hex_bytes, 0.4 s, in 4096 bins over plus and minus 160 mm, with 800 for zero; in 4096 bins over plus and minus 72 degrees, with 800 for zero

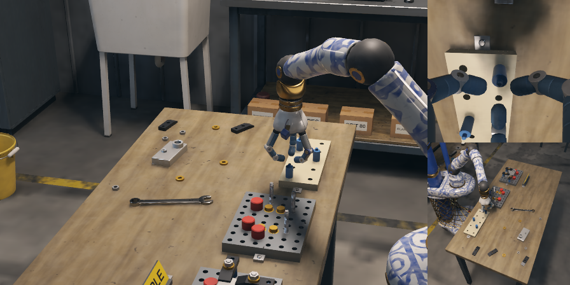R 181 872 1673, 1 100 -1, -72 1 70, 29, tips 0 -23 133, 19 11 132, -19 11 132. Base. Camera 944, -1 44 90, 100 2 0

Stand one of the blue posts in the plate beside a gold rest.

7F58008228038027F5CA3800800800800800800800800800800800800
